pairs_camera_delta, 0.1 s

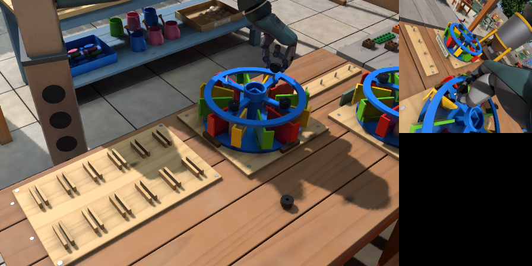R 194 -169 1069, -3 76 64, 90 30 -32, 12, tips 16 27 124, 15 63 125, 7 45 63. Base. Camera 680, 0 -77 -64

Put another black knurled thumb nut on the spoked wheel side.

position x=+0 y=+5 z=+4 rotation rx=+0.5 ry=-0.3 rz=+0.4 grip=-12 thumb thumb_x=+1 thumb_y=+13 thumb_z=-3 index index_x=+2 index_y=-12 index_z=-4 middle middle_x=+0 middle_y=+0 middle_z=+0 | base forward=+0 left=+0 turn_left=+0.0
